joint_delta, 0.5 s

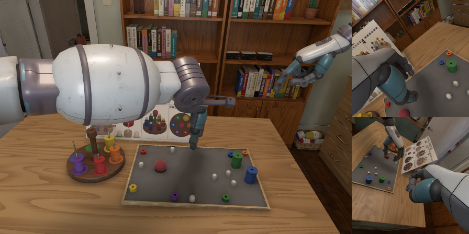R joints 131 53 -74 86 111 -78 -32, 802 -261 251, 0 0 -100, 39 92 0, 0, tips 44 96 117, 40 136 150, 8 50 80. L joints 144 44 -105 114 68 -62 62, 756 76 120, 0 0 -100, -96 28 0, 46, tips 21 -25 153, 34 -91 155, 9 -91 155. Torso joints 280. Camera 181 204 530, 86 -10 -50, -10 -99 3

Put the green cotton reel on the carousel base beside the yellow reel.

R500500500500500501500500t500500500i500500500m500499500 L485375510479468466620501t500500500i500500500m500500500
